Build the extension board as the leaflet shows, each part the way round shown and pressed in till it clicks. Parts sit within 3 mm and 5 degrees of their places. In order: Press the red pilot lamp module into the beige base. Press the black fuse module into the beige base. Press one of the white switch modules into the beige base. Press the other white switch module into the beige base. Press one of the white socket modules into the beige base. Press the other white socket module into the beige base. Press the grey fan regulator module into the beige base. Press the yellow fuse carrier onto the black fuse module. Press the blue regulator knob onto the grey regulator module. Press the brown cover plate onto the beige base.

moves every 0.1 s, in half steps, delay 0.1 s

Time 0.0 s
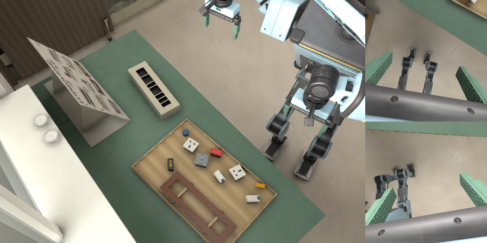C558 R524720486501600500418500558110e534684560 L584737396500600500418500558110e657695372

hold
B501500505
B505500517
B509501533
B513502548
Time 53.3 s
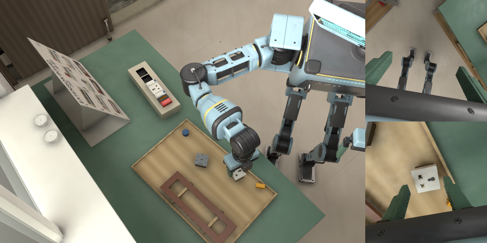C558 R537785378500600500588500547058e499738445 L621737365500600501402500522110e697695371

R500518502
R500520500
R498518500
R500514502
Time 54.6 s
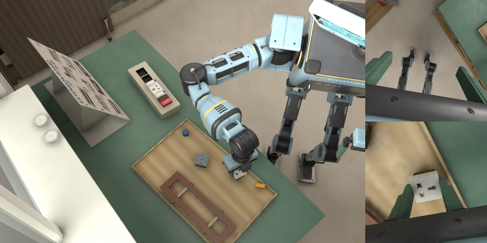C558 R536785379500600500589500546044e498738447 L621737365500600501402500522110e697695371

R457440549500534500500
R441452569502546500500
R433464580502556500500
R431476581500562500500
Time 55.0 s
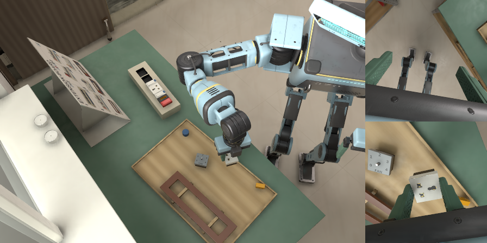C558 R526773391500600500598500518044e494733463 L621737365500600501402500522110e697695371

R431482581500566500500
R431486583502568500500
R431490581502570500500
R431492580500572500500
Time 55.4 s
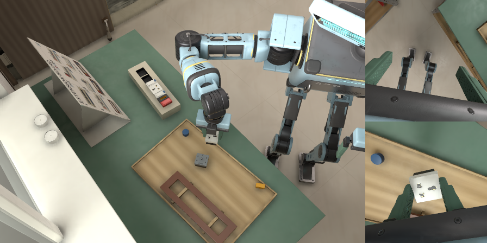C558 R511769410500600500594500467044e494729486 L621737365500600501402500522110e697695371

R434494578500570500500e518490586
R436494578500570500500
R436496574500570502500
R436498576502572502500
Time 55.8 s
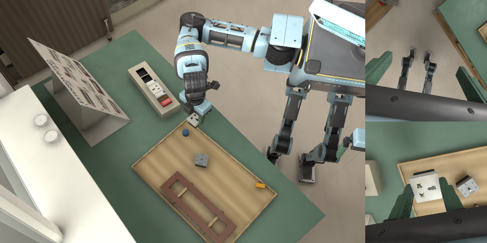C558 R497768427500600499563499422044e499726505 L621737365500600501402500522110e697695371

R436498576502572500500e528494562
R436498576500570500500e529498556
R436500576500570502500e530494552
R435500580502572502500e529492546
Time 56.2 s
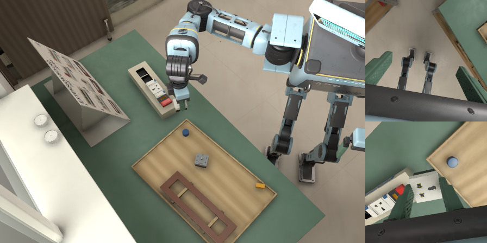C558 R482768444500600500513499401044e506725518 L621737365500600501402500522110e697695371

R433500582500572500500e526496539
R431502581500570500500
R431504583502566502500
R430506585502564502500
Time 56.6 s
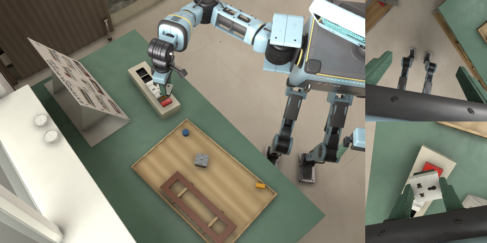C558 R467768462501600500459500409044e511723525 L621737365500600501402500522110e697694371

R430508585500560502500e512500514
R433514582500554500500e503504505
R443520569500542500500e502504502
R457524551502530502500e500502500
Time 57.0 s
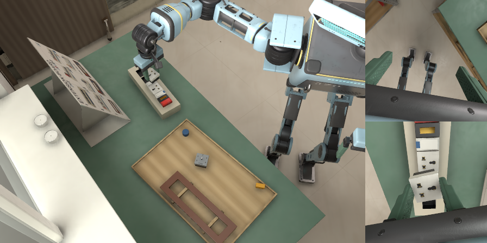C558 R453771480501600499424500436044e513724527 L621737365500600500402500522110e697695371

R475528528502516502500e500504500
R490528508e500504500
R498516500e500504500
R500506500
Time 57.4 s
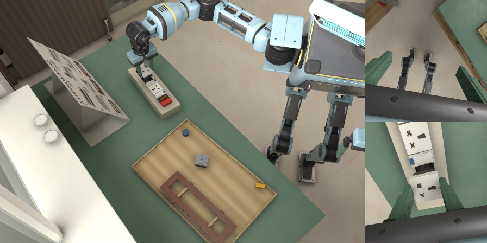C558 R448777486500600500417500444044e513724527 L621737365500600501402500522110e697695371

hold
hold
R503502496
R503506492
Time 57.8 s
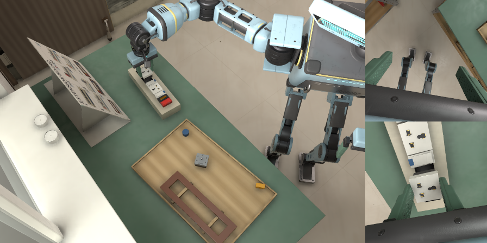C558 R448777485500600500417500444044e513725527 L621737365500600500402500522110e697695371

R503512494
R503518496
R500520500
R500520500
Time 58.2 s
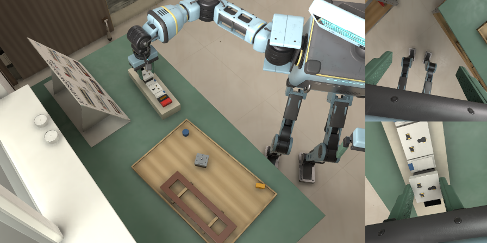C558 R448781485500600500417500444044e513725527 L621737365500600501402500522110e697695371

R500520500
R500520500
R500524498
R500524498
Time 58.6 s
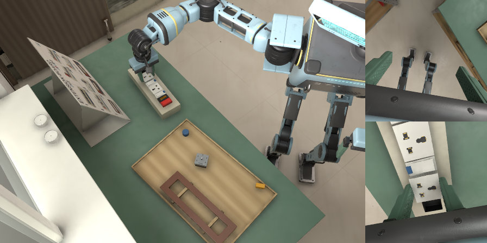C558 R448786485500600500417500444044e513726527 L621737365500600500402500522110e697695371

R502520498e498510500
R502524498e498512500
R502524498
hold
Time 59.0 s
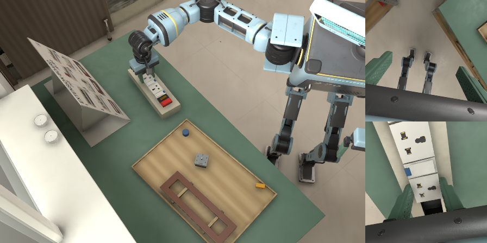C558 R448786485500600499417499444044e513727527 L621737365500600500402500522110e697695371

R502514498
R502504498
R502496498
R502490498
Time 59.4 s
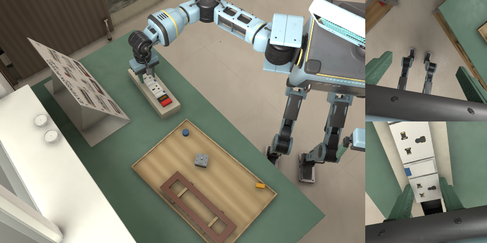C558 R448786485500600499417500444044e513726527 L621737365500600501402500522110e697695371

hold
R500492498
hold
hold
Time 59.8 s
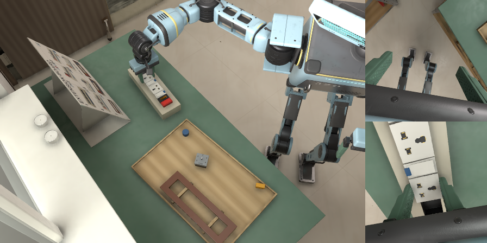C558 R448786484500600501417500444044e513726527 L621737365500600500402500522110e697695371

hold
R502500500
R502506500498500500514
hold
hold
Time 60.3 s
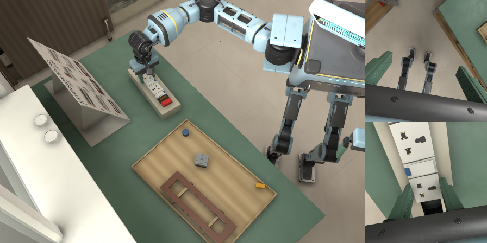C558 R449786485500600500417500444051e513726527 L621737365500600500402500522110e697695371

hold
R500498500
R500482500
R503464496
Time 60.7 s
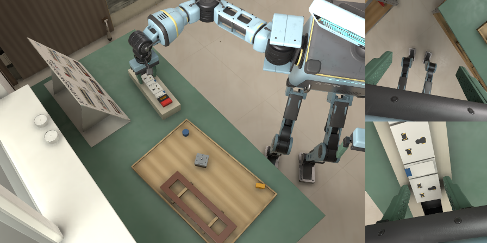C558 R449785484500600500417500444058e513726527 L621737365500600501402500522110e697695371

R514456478500498500500e498494498
R526456456500494500500e493500493
R538464432500490500500
R549474415500484498500
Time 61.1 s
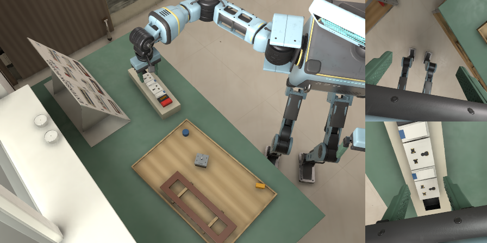C558 R454775475500600500420499440058e512724526 L621737365500600500402500522110e697694371

R554484410500482498500
R556490408500480500500e480502472
R556494408500478500500e476510465
R555496406498478498500
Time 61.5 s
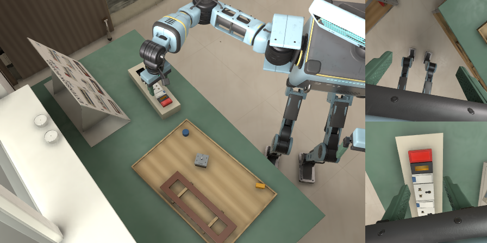C558 R466772455500600501430500428058e507725520 L621737365500600501402500522110e697695371

R555496406498478498500
R557500406500476500500
R555500406500474500500
R554502408500476500500
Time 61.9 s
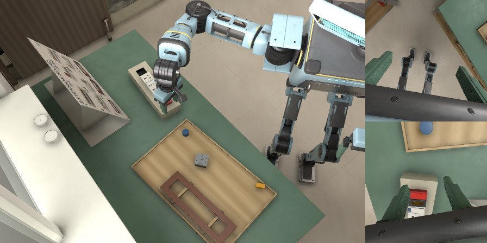C558 R478772435500600500444500417058e501726508 L621737365500600500402500522110e697695371

R557502406498476500500
R556504408498476498500
R556504408500478498500
R554506408500480500500
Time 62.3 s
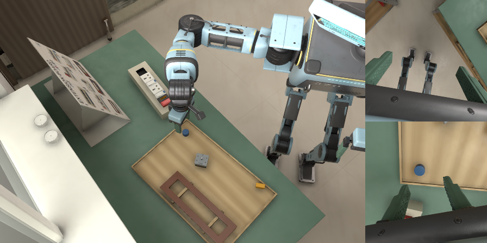C558 R491772414500600500460500408058e495729490 L621737365500600500402500522110e697695371

R556510408498480500500
R556516410500482500500
R545520425500486500500e499512425
R535524441498490500500e502502441
